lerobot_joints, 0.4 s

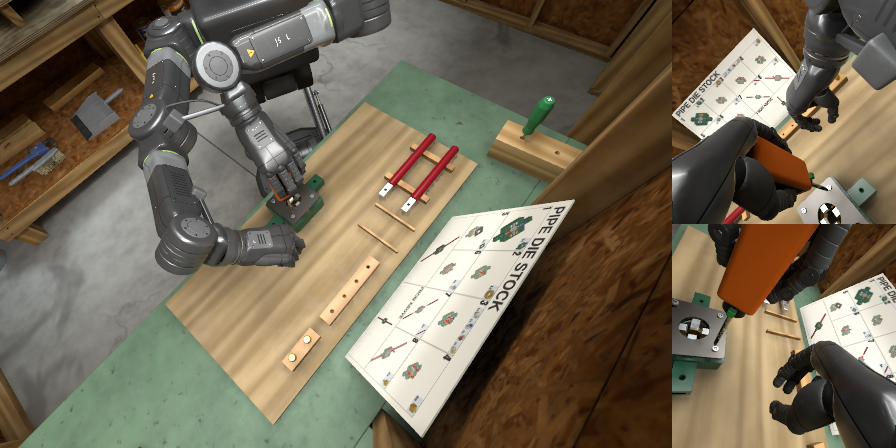R joints 106 11 -74 21 113 -93 -75, 672 -133 129, 0 0 -100, 1 100 0, 15, tips 15 32 124, 24 62 125, 6 62 125, -10 40 66, -22 39 59. L joints 125 -4 -91 71 76 -96 89, 564 -90 214, 2 -1 -100, -95 -30 -2, 35, tips 8 -21 124, 22 -70 126, 5 -73 126, -12 -72 121, -28 -68 109. Torso joints 168. Base. Camera 933 -42 742, -41 5 -91, 34 93 -10
{"right_j1.pos": 106.2, "right_j2.pos": 11.0, "right_j3.pos": -74.4, "right_j4.pos": 21.3, "right_j5.pos": 112.7, "right_j6.pos": -92.8, "right_j7.pos": -75.4, "right_grip.pos": 16, "right_thumb_x.pos": 15.0, "right_thumb_y.pos": 31.7, "right_thumb_z.pos": 124.2, "right_index_x.pos": 23.6, "right_index_y.pos": 61.8, "right_index_z.pos": 125.4, "right_middle_x.pos": 5.7, "right_middle_y.pos": 61.9, "right_middle_z.pos": 125.2, "right_ring_x.pos": -9.6, "right_ring_y.pos": 40.3, "right_ring_z.pos": 65.7, "right_little_x.pos": -21.6, "right_little_y.pos": 39.1, "right_little_z.pos": 59.1, "left_j1.pos": 125.2, "left_j2.pos": -3.9, "left_j3.pos": -90.8, "left_j4.pos": 70.6, "left_j5.pos": 75.7, "left_j6.pos": -95.9, "left_j7.pos": 89.5, "left_grip.pos": 37, "left_thumb_x.pos": 7.8, "left_thumb_y.pos": -21.3, "left_thumb_z.pos": 123.6, "left_index_x.pos": 22.2, "left_index_y.pos": -70.4, "left_index_z.pos": 125.5, "left_middle_x.pos": 4.9, "left_middle_y.pos": -73.2, "left_middle_z.pos": 125.8, "left_ring_x.pos": -12.2, "left_ring_y.pos": -72.1, "left_ring_z.pos": 121.2, "left_little_x.pos": -27.9, "left_little_y.pos": -68.0, "left_little_z.pos": 109.4, "t1.pos": 167.5, "forward.pos": 0.0, "left.pos": 0.0, "turn_left.pos": 0.0}

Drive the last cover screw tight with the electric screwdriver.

{"right_j1.pos": 106.2, "right_j2.pos": 11.2, "right_j3.pos": -74.4, "right_j4.pos": 21.6, "right_j5.pos": 112.7, "right_j6.pos": -92.7, "right_j7.pos": -75.2, "right_grip.pos": 16, "right_thumb_x.pos": 15.2, "right_thumb_y.pos": 31.5, "right_thumb_z.pos": 124.2, "right_index_x.pos": 23.6, "right_index_y.pos": 61.8, "right_index_z.pos": 125.4, "right_middle_x.pos": 5.7, "right_middle_y.pos": 61.4, "right_middle_z.pos": 125.2, "right_ring_x.pos": -9.6, "right_ring_y.pos": 40.4, "right_ring_z.pos": 65.2, "right_little_x.pos": -21.4, "right_little_y.pos": 39.1, "right_little_z.pos": 59.0, "left_j1.pos": 126.6, "left_j2.pos": 1.9, "left_j3.pos": -87.1, "left_j4.pos": 80.9, "left_j5.pos": 77.1, "left_j6.pos": -94.2, "left_j7.pos": 83.3, "left_grip.pos": 21, "left_thumb_x.pos": 17.8, "left_thumb_y.pos": -61.3, "left_thumb_z.pos": 108.6, "left_index_x.pos": 20.7, "left_index_y.pos": -51.5, "left_index_z.pos": 120.2, "left_middle_x.pos": 4.8, "left_middle_y.pos": -60.0, "left_middle_z.pos": 121.7, "left_ring_x.pos": -11.5, "left_ring_y.pos": -63.4, "left_ring_z.pos": 118.3, "left_little_x.pos": -27.8, "left_little_y.pos": -67.8, "left_little_z.pos": 109.4, "t1.pos": 167.6, "forward.pos": 0.1, "left.pos": -0.2, "turn_left.pos": 0.0}
